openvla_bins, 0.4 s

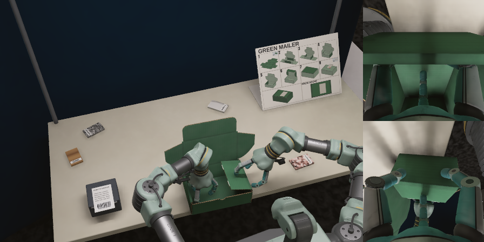R 256 210 1650, -50 61 61, -26 57 -78, 80, tips 0 -49 147, 42 24 146, -41 23 146. L 79 293 1675, 5 71 70, -67 -50 55, 57, tips 0 36 146, 32 -18 146, -31 -18 147. Base. Camera 1409, -4 -71 -70

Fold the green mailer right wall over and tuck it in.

129 142 142 125 137 119 148 128 128 128 128 128 128 127 128 129 128 128 128 128 128 128 104 128 128 128 128 128 128 128 128 128 128 128 128
